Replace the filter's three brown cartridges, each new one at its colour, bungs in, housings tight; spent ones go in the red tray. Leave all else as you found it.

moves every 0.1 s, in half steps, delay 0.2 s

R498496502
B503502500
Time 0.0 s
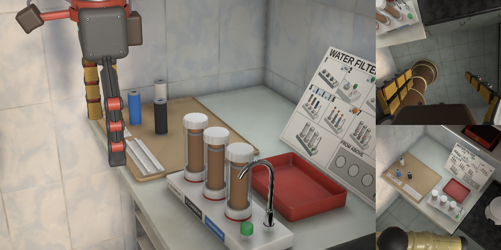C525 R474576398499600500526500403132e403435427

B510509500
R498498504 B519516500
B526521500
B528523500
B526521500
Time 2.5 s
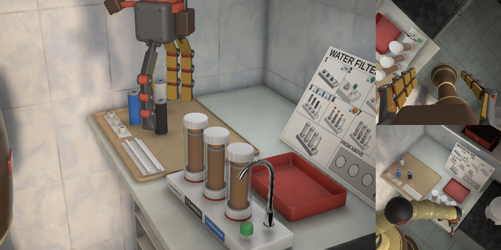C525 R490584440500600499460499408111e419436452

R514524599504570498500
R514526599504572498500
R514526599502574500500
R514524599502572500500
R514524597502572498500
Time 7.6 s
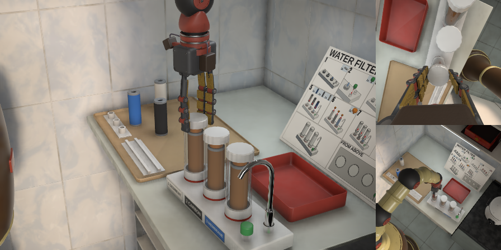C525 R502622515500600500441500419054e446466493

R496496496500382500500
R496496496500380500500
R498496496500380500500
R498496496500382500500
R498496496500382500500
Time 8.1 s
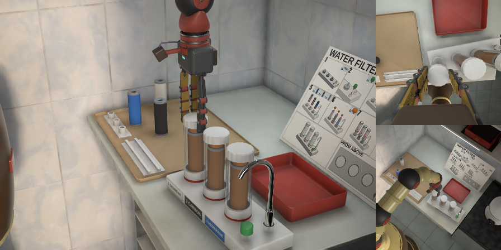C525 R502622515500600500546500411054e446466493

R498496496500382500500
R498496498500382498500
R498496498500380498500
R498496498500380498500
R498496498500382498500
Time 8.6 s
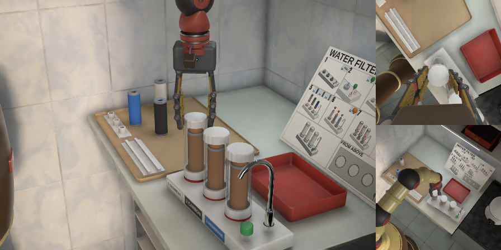C525 R502622515500600500600500502054e446466493

R498496498500382498500
R498496498500380498500
R498496498500380498500
R498496498500390498500
R498498498500432498500
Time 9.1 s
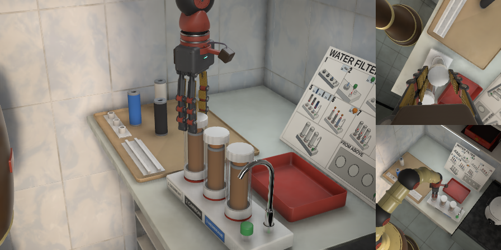C525 R502622515499600500542500591054e446466493

R498498498500476498500
hold
hold
R498498498500502500514
R498498498500508500512
R498498498500524500500
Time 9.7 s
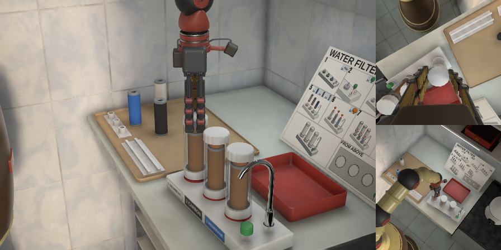C525 R502622515500600500502500600054e445466493

R498498498500544500500
R498496498502576500500
R500496498502602500500
R500496496500614500500
R498496496500618500500
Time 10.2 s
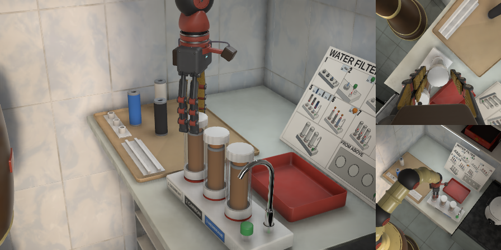C525 R502622516500600500545500589066e445466493

R498496498500618500500
R498498496500618500500
R498498496500618500500
R498496496500618500500
R498496498500618500500
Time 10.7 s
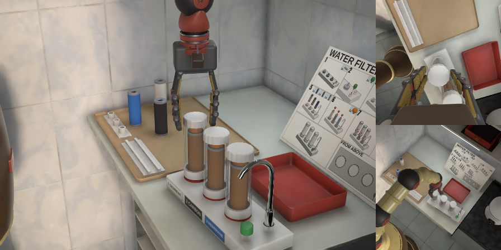C525 R502622515500600500600500500066e445466493

R498496498500618500500
R498496498502618500500
R498496498502618500500
R496498496500618500500
R498498496500618500500
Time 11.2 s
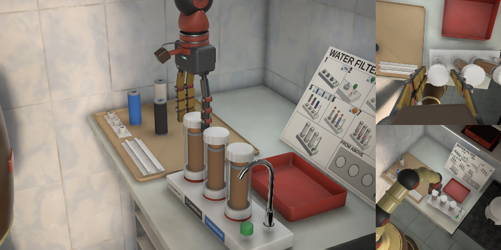C525 R502622515500600500545500411066e445466493

R498496498502618500500
R498496498502618500500
R498496498500618500500
R498496498500618500500
R498496500502618500500
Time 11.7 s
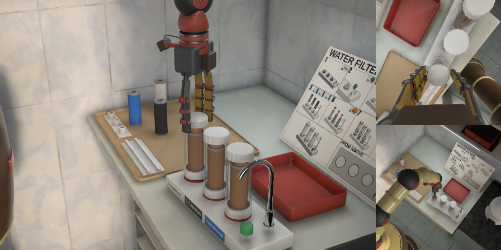C525 R502622515500600500440500420066e445466493

R498496498502618500500
R498496498500618500500
R498496498500618500500
R498498498500618500500
R498496498502610500500
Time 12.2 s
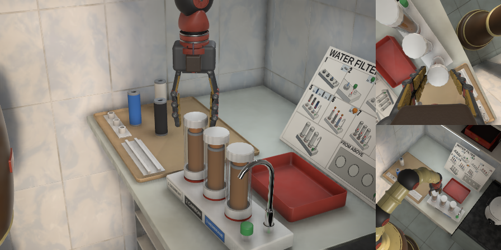C525 R502622515500600499402500518066e445466493

R498496498502568500500
R498496498500524500500
hold
hold
hold
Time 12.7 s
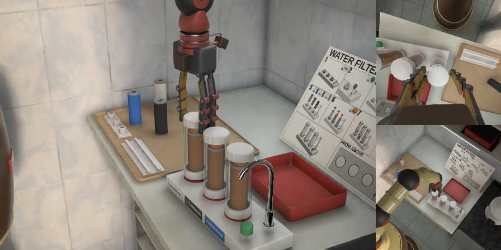C525 R502622515499600500432500573066e445466493

hold
hold
R496496496
hold
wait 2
R500496498500496498460
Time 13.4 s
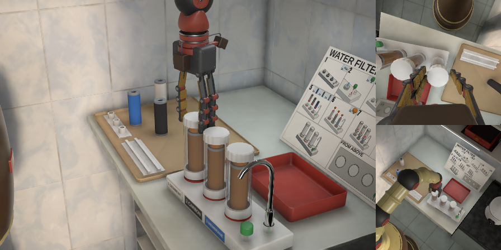C525 R502622515499600500432500573066e445466493

R500496498500490498460
R500496498500480500460
R498496498500464500500
R498496498500430500460
R498496498500398500460
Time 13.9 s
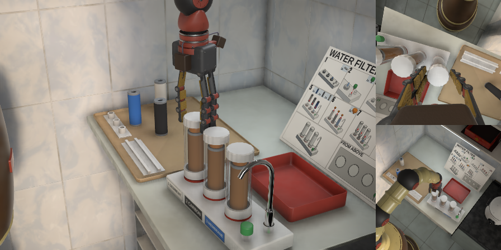C525 R502622515500600500424500565062e445466493

R498496498500384500490
R498496498500382500490
R496496498500382500490
R496496498500380500500
R496496498500380500500
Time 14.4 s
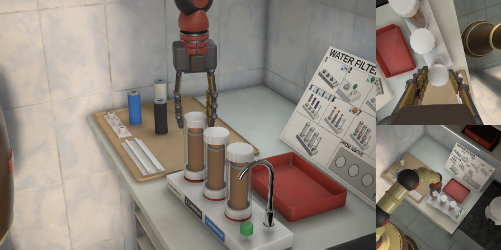C525 R502622515500600500404500474054e445466493

R496496496500382500500
R496496496500382500500
R496496496500382500500
R496496496500382500500
R496496496500380500500
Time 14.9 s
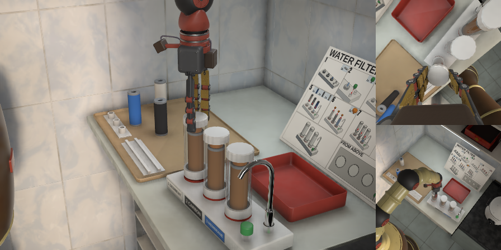C525 R502621515500600500481500402054e444466492

R496496496498380500500
R496496496498382500500
R496496496500382498500
R496496496498380498500
R498496496498380498500
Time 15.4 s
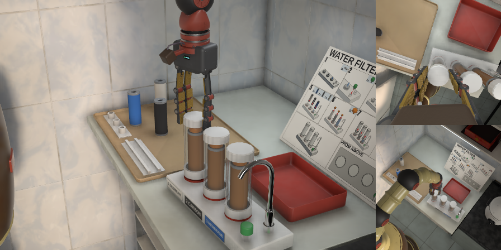C525 R502621515500600500580501439054e445466492

R498496496498382498500
R498496496500382498500
R498496496500382498500
R498496496500382498500
R498496496500380498500
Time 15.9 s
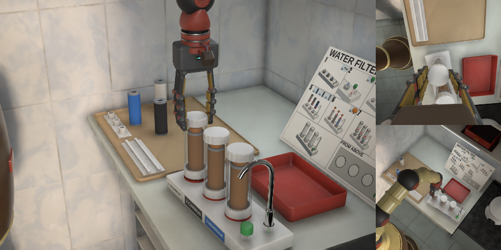C525 R502621515499600500589501545054e445466492

R498496498500380498500
R498498498500390498500
R498498498502432498500
R498498498502474498500
hold
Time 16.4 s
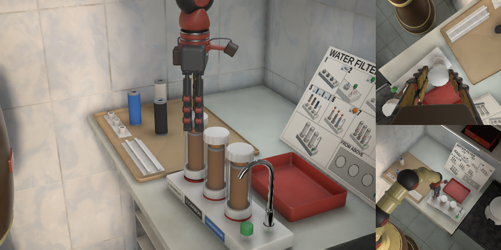C525 R502621515499600499506501600054e444466493

hold
R498498498502504500514
R498498498502510500512
R498498498502524500500
R498498498502544500500
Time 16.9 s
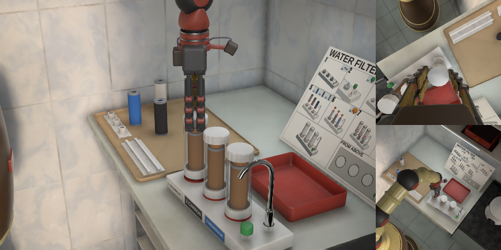C525 R502621515500600499503501600054e444466493

R498498498502576500500
R500496496502604500500
R500494496500616500500
R498496496500618500500
R498496498500618500500
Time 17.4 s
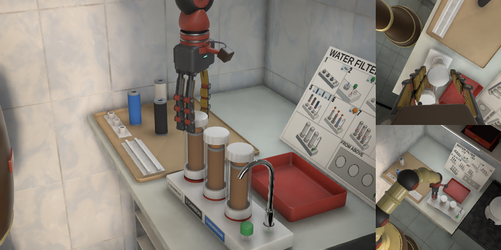C525 R502621515500600500563500577066e444466492

R498496498500618500500
R500496498500618500500
R498498496500618500500
R498498496500618500500
R498496498502616500500
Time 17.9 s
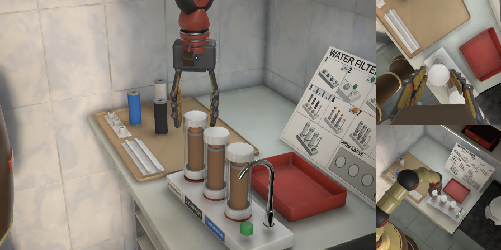C525 R502621515500600500597500478066e444466492

R498496498502616500500
R498496496500618500500
R498496496500618500500
R498496498500618500500
R496498498500618500500
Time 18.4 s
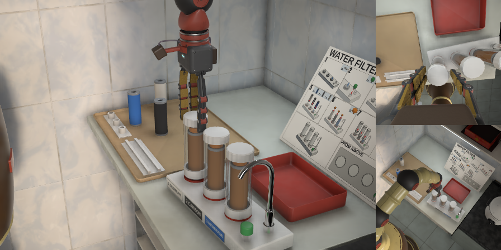C525 R502621515500600500524500403066e444466492

R498498498500618500500
R498496498502618500500
R498496498502618500500
R498496498500618500500
R498496498500618500500
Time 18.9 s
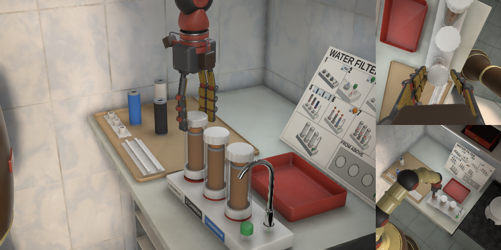C525 R502621515500600500424500435066e444466492

R498496500500618500500
R498498498502618500500
R498498498502618500500
R498496498500610500500
R498496498500568500500
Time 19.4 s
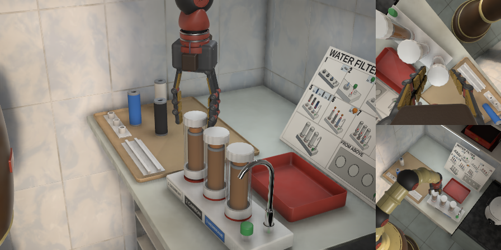C525 R502621515500600500408500539066e444466492

R498496498500524500500
hold
R498496498
R498498498500498500460
R496498498500496500460
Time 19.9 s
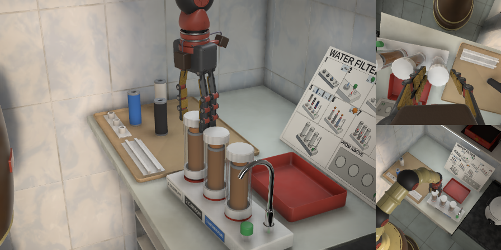C525 R502621515499600500432500573066e444466492

R496496498500490498460
R498496498500480498500
R498496498500464500500
R498496496500430500460
R498496496500398500460
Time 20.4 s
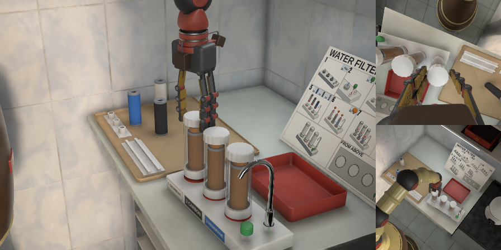C525 R502621515500600500424500565059e444466492

R496496498500384500490
R496496498500380500490
R496496498500380500490
R496496498500382500500
R496496498500382500500
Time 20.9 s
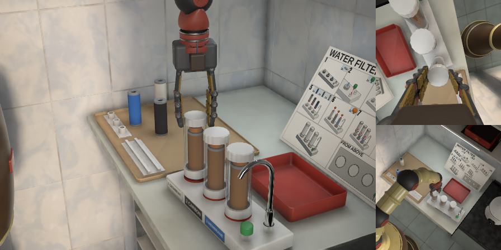C525 R502621515500600500404500473054e444466492

R496496498500382500500
R496496498500380500500
R496496498500380500500
R496496496500382500500
R496496496500382498500
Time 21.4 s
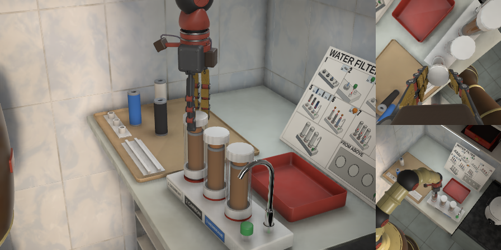C525 R502621515500600500482500402054e444466492

R496496496500382498500
R496496496498382500500
R496496496498380500500
R496496496498380500500
R496496496498382498500
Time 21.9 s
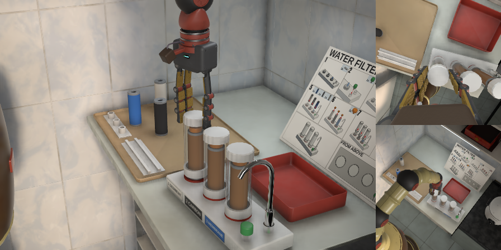C525 R502621515500600501580501439054e444466492

R496496496498382498500
R496496496498380498500
R496496496500380498500
R496496496500382498500
R496496496500382498500
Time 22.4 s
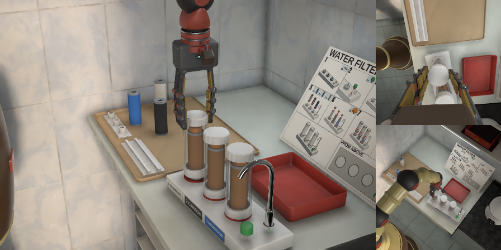C525 R502621516499600500589501545054e444466492

R496496496500380498500
R496496496500388498500
R498496496502432498500
R498496498502476498500
hold
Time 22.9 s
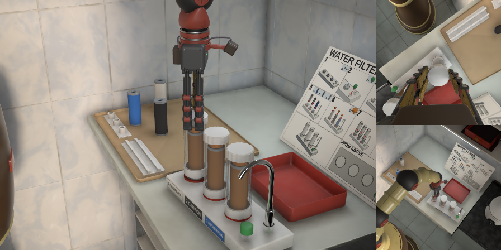C525 R502620515500600499506501600054e443466492

hold
R498498498502504500514
R498498498502508500512
R498498498502524500500
R498496498502544500500
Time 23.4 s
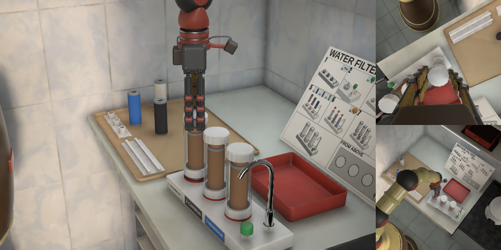C525 R502620515500600499503501600054e443466492

R498496496502572500500
R498496496502598500500
R498498498500610500500
R500496498500612500500
R500496498500610500500
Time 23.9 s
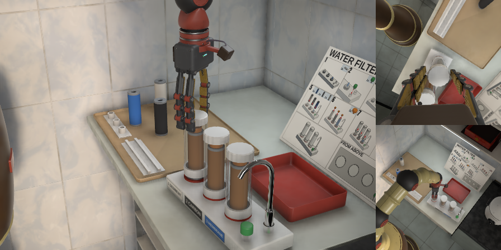C525 R502620515500600500561500579066e443466492

R498496496500610500500
R498496496500612500500
R498496496502612500500
R498496498502610500500
R498498498500610500500
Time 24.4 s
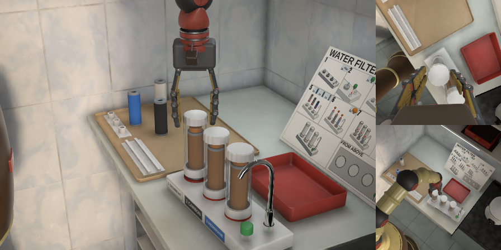C525 R502620515500600500599500487066e443466492

R498496498500612500500
R498496498500612500500
R498496496500612500500
R498498496500610500500
R498496498502610500500
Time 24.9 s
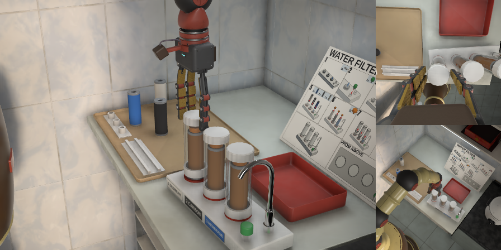C525 R502620515500600500538500408066e443466492

R498496498502612500500
R496496498500612500500
R496498498500604500500
R498496498502564500500
R498496498502522500500
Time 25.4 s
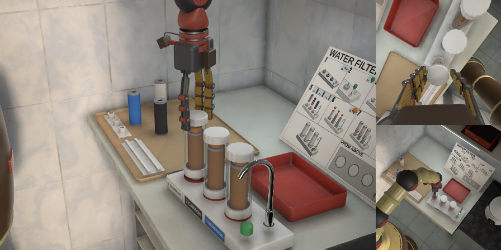C525 R502620515500600499440500420066e443466492

hold
R498498498500500500500
hold
hold
R498496496500496500460
R498496496500490500460
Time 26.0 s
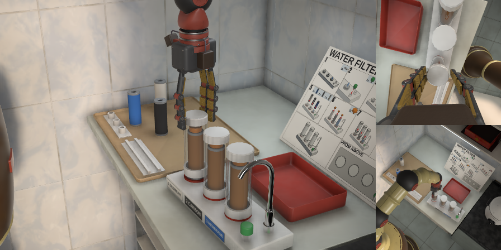C525 R502621515500600500426500433066e443466492

R500496498500478500460
R500496498500464500500
R498496498500432500460
R496496496500404500490
R496496496500390500490
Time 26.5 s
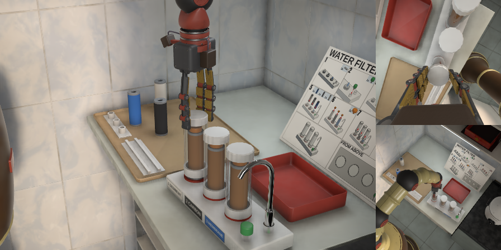C525 R502620515500600500442500418055e443466492

R496496496500388500490
R496496496500388500500
R496496496500388500500
R496496496500388500500
R498496496500388500500
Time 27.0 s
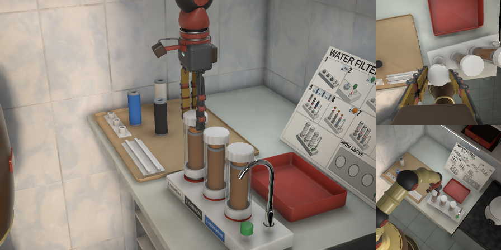C525 R502620515500600500540500408054e443466492

R498496496498388500500
R498496496498386498500
R498494496500386498500
R498494496500388498500
R498494496500388498500
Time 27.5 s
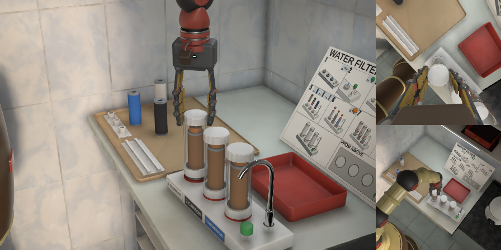C525 R502620515499600500599501490054e443466492

R498494498500388498500
R498494498500388498500
R498492498500388498500
R498492498500388498500
R498492498500394498500
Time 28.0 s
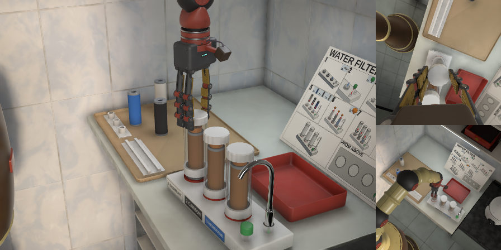C525 R502620515499600500559501581054e443466492

R498492498500434498500
R498496498500476500500
hold
hold
hold
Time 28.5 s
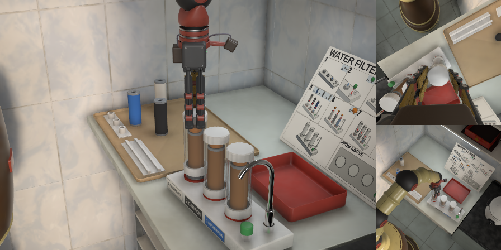C525 R502619515500600499501501600054e443466492

hold
R498474496
R498450496
R498418498
R496396498
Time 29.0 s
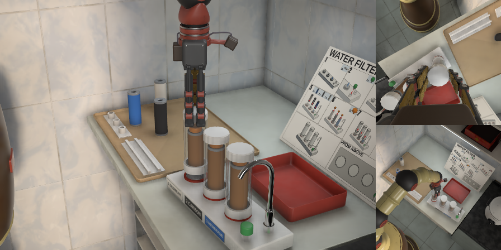C525 R502617515500600500501500600054e442465492

R498384498
R496388500
R495404508
R491428521500504502500
R479460547500516500500
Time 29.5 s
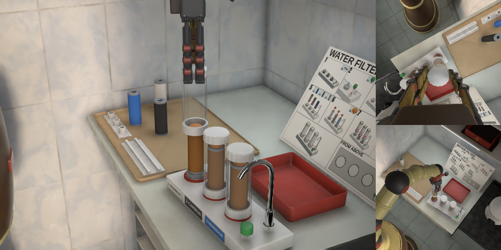C525 R502590516500600500502500600054e430450487

R470486568500528500500
R467514572502536500500
R472538564502542500500
R475568552502546500500
R479586547502546500500
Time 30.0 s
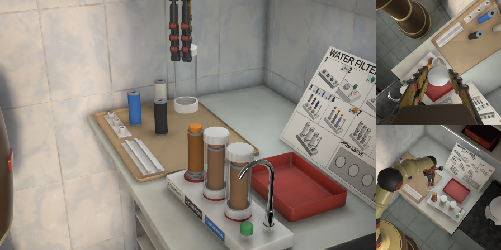C525 R496586531500600499524501597054e425447492

R479596545502548500500
R479598545502550500500
R480600537502548498500
R484600527502548498500
R491588513502546498500
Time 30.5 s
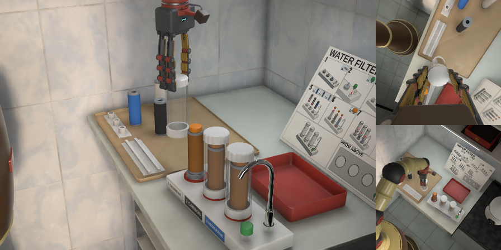C525 R490610545499600499564501577054e432460505

R496572502502544500500
R498548496502540498500
R500526496502534498500
R498508496500520500500
hold
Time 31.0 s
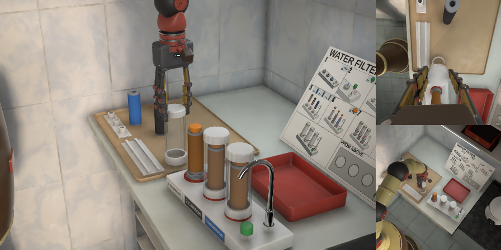C525 R489631548500600500589500546054e439474512

hold
hold
R498498498502500498514
hold
R498496496500500500500
hold
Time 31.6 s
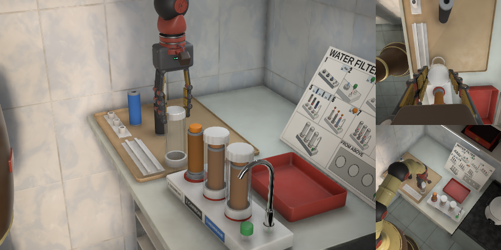C525 R489631548500600500591500540054e439475512

hold
R498498498
R498486498
R498464496
R501444490
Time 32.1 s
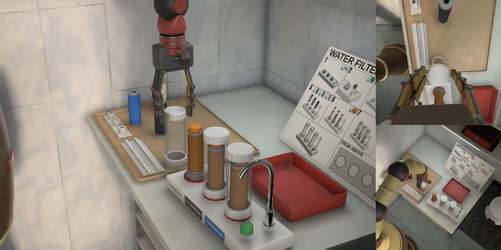C525 R489632548500600500591500540068e439476513

R505436478
R515440457
R526450432
R534462412
R538466404
